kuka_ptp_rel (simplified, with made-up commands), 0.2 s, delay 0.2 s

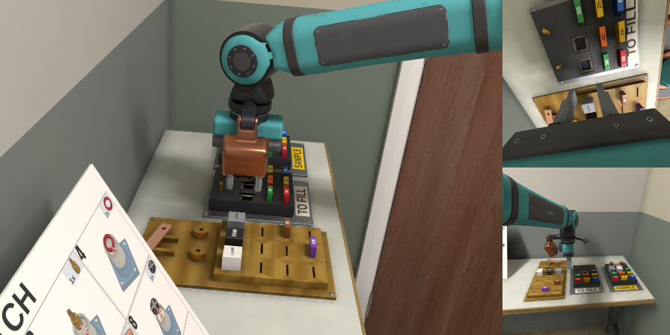R joints 38 -5 113 0 72 -110, 475 -330 80, 0 0 -100, -95 31 0, 38. Camera 710 424 521, -27 -84 -46, -96 27 7

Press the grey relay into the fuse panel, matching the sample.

PTP_REL {A1 -0.59, A2 -0.08, A3 0.10, A4 0.00, A5 -0.03, A6 0.59}
